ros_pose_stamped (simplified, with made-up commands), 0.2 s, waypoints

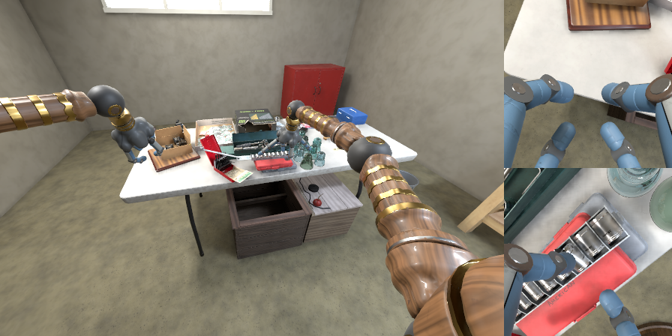R 966 -406 99, 23 0 -97, -97 3 -23, 46, tips 0 -32 179, 145 0 158, 0 33 179, -146 0 158. L 858 249 271, 53 1 -85, 76 -46 47, 50, tips 0 34 178, 35 0 179, 0 -35 179, -35 0 179. Camera 123 -20 668, 78 -18 -60, -22 -97 0
right_pose: {position: {x: 0.9657, y: -0.4058, z: 0.0989}, orientation: {x: -0.692, y: 0.712, z: -0.083, w: 0.083}}
right_gripper: {position: 0.0456}
right_thumb: {thumb_x: 0.0000, thumb_y: -0.0322, thumb_z: 0.1787}
right_index: {index_x: 0.1455, index_y: 0.0000, index_z: 0.1580}
right_middle: {middle_x: -0.0002, middle_y: 0.0330, middle_z: 0.1785}
right_ring: {ring_x: -0.1459, ring_y: 0.0000, ring_z: 0.1576}
left_pose: {position: {x: 0.8584, y: 0.2485, z: 0.2715}, orientation: {x: 0.820, y: 0.502, z: 0.238, w: 0.141}}
left_gripper: {position: 0.0496}
left_thumb: {thumb_x: 0.0000, thumb_y: 0.0342, thumb_z: 0.1784}
left_index: {index_x: 0.0346, index_y: -0.0002, index_z: 0.1790}
left_middle: {middle_x: -0.0003, middle_y: -0.0351, middle_z: 0.1789}
left_ring: {ring_x: -0.0347, ring_y: -0.0003, ring_z: 0.1786}

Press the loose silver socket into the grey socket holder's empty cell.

right_pose: {position: {x: 0.9645, y: -0.4053, z: 0.0908}, orientation: {x: -0.692, y: 0.712, z: -0.080, w: 0.082}}
right_gripper: {position: 0.0458}
right_thumb: {thumb_x: 0.0000, thumb_y: -0.0325, thumb_z: 0.1787}
right_index: {index_x: 0.1454, index_y: 0.0000, index_z: 0.1583}
right_middle: {middle_x: -0.0002, middle_y: 0.0323, middle_z: 0.1783}
right_ring: {ring_x: -0.1451, ring_y: 0.0000, ring_z: 0.1585}
left_pose: {position: {x: 0.8585, y: 0.2485, z: 0.2709}, orientation: {x: 0.820, y: 0.502, z: 0.238, w: 0.141}}
left_thumb: {thumb_x: 0.0000, thumb_y: 0.0334, thumb_z: 0.1784}
left_index: {index_x: 0.0348, index_y: -0.0002, index_z: 0.1782}
left_middle: {middle_x: -0.0003, middle_y: -0.0358, middle_z: 0.1781}
left_ring: {ring_x: -0.0340, ring_y: -0.0003, ring_z: 0.1786}
